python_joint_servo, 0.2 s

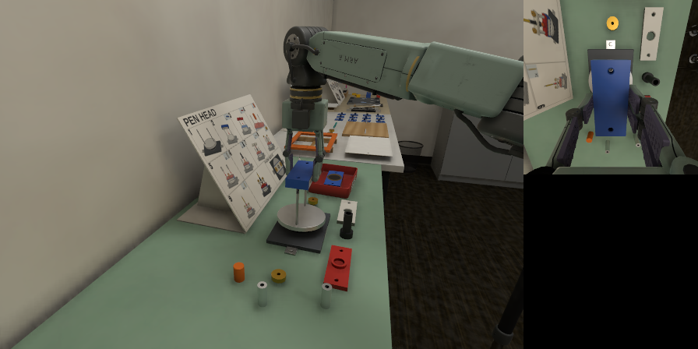R joints -44 109 79 94 70 99 51, 729 -55 954, 0 -1 -100, -97 26 0, 47. Torso joints 590. Camera 761 541 1186, 9 -92 -38, -100 -9 -2
arm.servo_j([-0.771, 1.896, 1.374, 1.644, 1.221, 1.730, 0.894])
arm.gripper.move(0.047)
torso.move(0.590)

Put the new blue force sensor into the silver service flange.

arm.servo_j([-0.774, 1.881, 1.388, 1.661, 1.236, 1.712, 0.888])
arm.gripper.move(0.038)
